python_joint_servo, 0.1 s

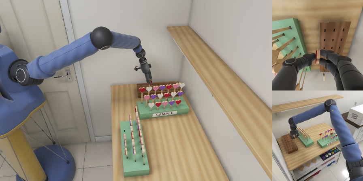R joints -28 125 3 94 -57 11 86, 702 -796 193, 14 -25 -96, 89 46 1, 7, tips 0 -15 176, 15 14 178, -15 14 178. Torso joints 697. Base. Camera -530 -1324 1119, 70 37 -61, 47 -88 0
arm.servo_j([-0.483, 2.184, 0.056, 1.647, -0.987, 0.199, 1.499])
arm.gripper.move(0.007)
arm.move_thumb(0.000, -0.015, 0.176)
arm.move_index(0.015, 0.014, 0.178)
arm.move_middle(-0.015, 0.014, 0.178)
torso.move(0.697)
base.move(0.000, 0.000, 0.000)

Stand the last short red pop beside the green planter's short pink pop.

arm.servo_j([-0.374, 2.152, 0.010, 1.767, -1.061, 0.148, 1.639])
arm.gripper.move(0.000)
arm.move_thumb(0.000, -0.008, 0.173)
arm.move_index(0.015, 0.008, 0.176)
arm.move_middle(-0.015, 0.009, 0.176)
